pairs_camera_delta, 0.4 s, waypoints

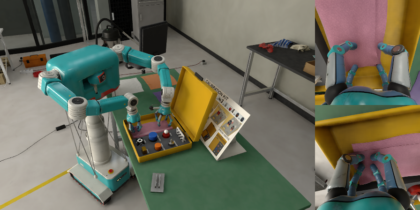R -134 147 1452, 9 82 57, 84 25 -48, 23, tips 0 -18 123, 18 0 123, 0 18 123, -18 0 123. L 32 108 1502, -13 85 51, -85 -36 38, 71, tips 0 39 123, 39 0 123, 0 -45 123, -44 0 123. Base. Camera 952, -1 -83 -56

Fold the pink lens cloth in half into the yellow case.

R: position x=+1 y=-4 z=-4 rotation rx=+0.0 ry=+0.2 rz=-0.4 grip=+4 thumb thumb_x=+0 thumb_y=-2 thumb_z=+1 index index_x=+1 index_y=+0 index_z=+0 middle middle_x=+0 middle_y=+0 middle_z=+0 ring ring_x=-2 ring_y=+0 ring_z=+1 | L: position x=+0 y=-6 z=-2 rotation rx=+0.0 ry=-0.8 rz=-0.3 grip=-2 thumb thumb_x=+0 thumb_y=+1 thumb_z=+0 index index_x=+0 index_y=+0 index_z=+0 middle middle_x=+0 middle_y=+3 middle_z=+1 ring ring_x=+0 ring_y=+0 ring_z=+0 | base forward=+0 left=+0 turn_left=+0.0
